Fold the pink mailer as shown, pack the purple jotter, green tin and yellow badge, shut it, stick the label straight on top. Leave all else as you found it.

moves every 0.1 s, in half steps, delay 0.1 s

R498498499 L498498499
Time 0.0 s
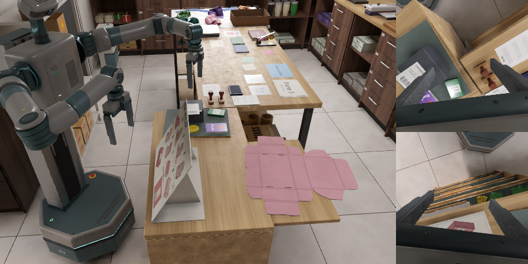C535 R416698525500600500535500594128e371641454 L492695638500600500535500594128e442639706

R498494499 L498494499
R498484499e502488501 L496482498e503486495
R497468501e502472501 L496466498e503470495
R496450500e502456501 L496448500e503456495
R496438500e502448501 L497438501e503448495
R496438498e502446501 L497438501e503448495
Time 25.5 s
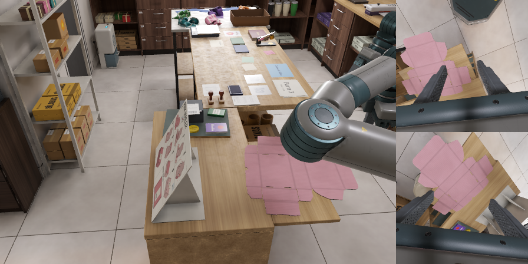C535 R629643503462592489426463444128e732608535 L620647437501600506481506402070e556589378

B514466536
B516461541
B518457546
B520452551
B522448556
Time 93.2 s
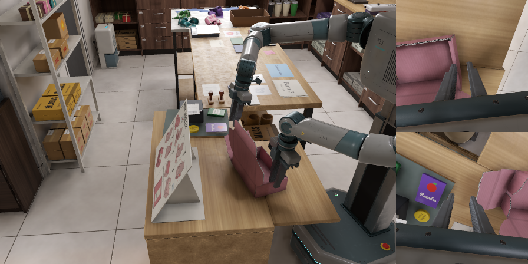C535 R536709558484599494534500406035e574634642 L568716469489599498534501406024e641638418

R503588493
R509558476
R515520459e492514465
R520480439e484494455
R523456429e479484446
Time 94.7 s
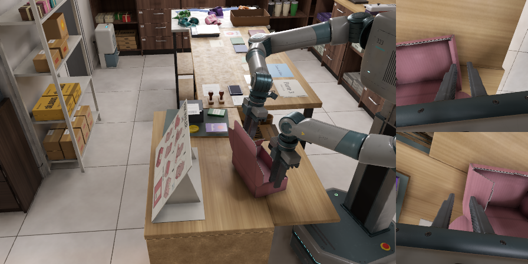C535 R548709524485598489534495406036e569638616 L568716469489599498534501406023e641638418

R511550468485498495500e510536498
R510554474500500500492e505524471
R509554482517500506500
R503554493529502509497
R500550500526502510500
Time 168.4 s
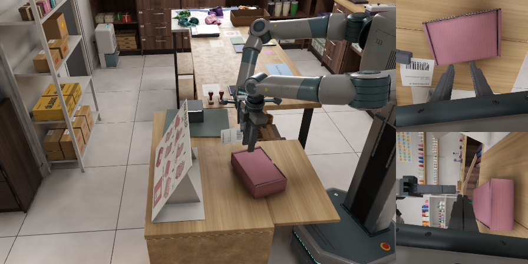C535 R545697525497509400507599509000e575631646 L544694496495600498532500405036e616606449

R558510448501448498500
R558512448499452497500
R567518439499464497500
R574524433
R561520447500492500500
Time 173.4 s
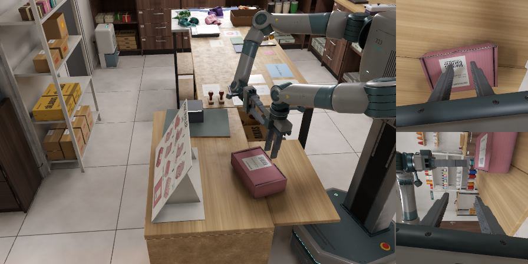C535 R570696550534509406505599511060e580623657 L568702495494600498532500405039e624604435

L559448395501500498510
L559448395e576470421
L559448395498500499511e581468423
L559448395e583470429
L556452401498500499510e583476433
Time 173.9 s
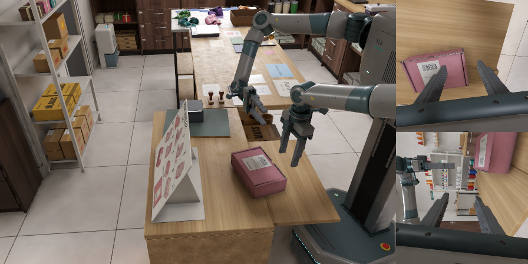C535 R570696550534509406505599511060e580624657 L580691474495600499532500405070e640597417

L543466428
hold
L511494487
hold
hold
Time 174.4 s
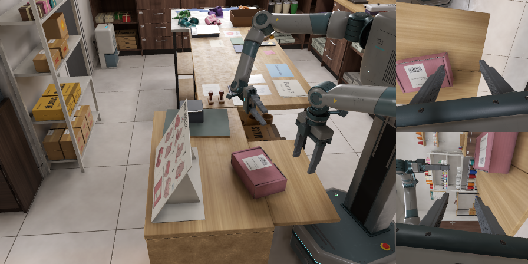C535 R570696550534509406505599511060e580623657 L587685461495600498532500405080e652593408

hold
hold
hold
hold
R502498501
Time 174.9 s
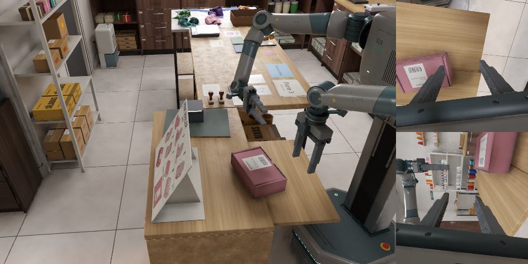C535 R570696550534509406505599511060e580623657 L587685461495600498532499405080e652593408

hold
R504498502
hold
hold
hold
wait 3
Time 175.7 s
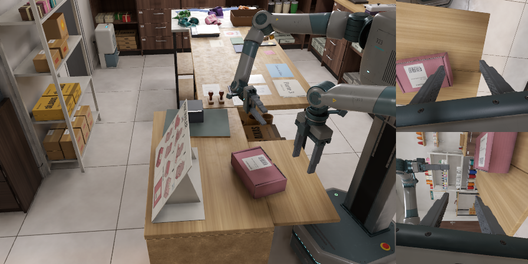C535 R570696551534509406505599511060e580623657 L587685461495600498532499405080e652593408

hold
hold
hold
hold
hold
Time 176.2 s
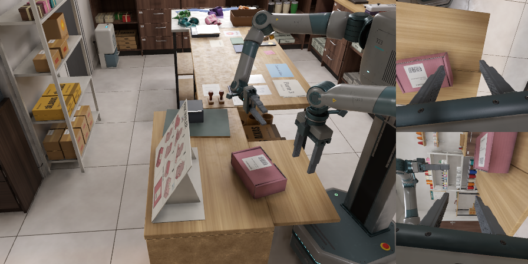C535 R570696551534509406505599511060e580623657 L587685461495600498532499405080e652593408

done
